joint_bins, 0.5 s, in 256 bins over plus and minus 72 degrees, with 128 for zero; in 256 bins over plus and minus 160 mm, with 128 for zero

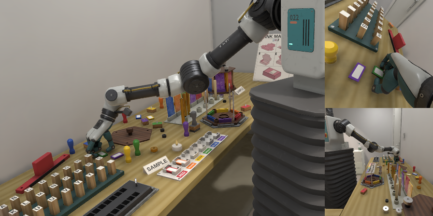R joints 33 36 49 55 -58 -46, 533 -516 -1, 1 0 -100, 97 26 1, 23, tips 17 20 106, 17 73 107, 6 43 74, -10 40 66, -21 40 59. Torso joints 385. Base. Camera 767 634 546, -38 -87 -32, -90 43 -10

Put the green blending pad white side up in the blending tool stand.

130 127 124 127 128 126 60 128 128 128 128 128 128 128 128 128 128 128 128 128 128 128 128 128 128 128
